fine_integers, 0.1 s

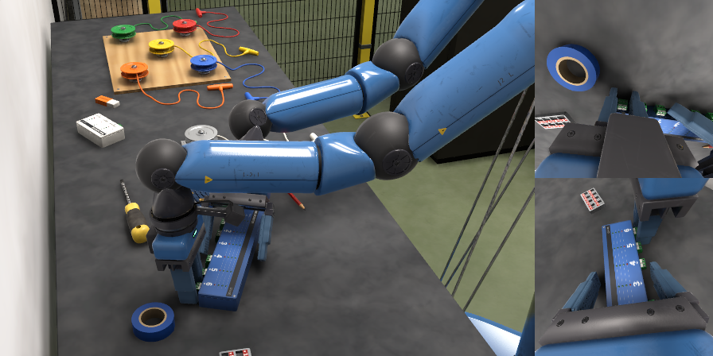R 581 251 876, 8 70 -71, 99 -12 0, 88. L 637 334 865, -12 2 -99, -13 -99 0, 25. Base. Camera 475 1090 1565, 5 -84 -54, -100 -6 0
58067,25059,87632,-18773,-16664,-7739,8811,63746,33394,86501,-31180,1990,1877,2486,0,0,0

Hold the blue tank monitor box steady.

58094,25068,87790,-18764,-16660,-7733,8810,63871,33409,86657,-31179,1987,1878,2486,-4,-11,-6
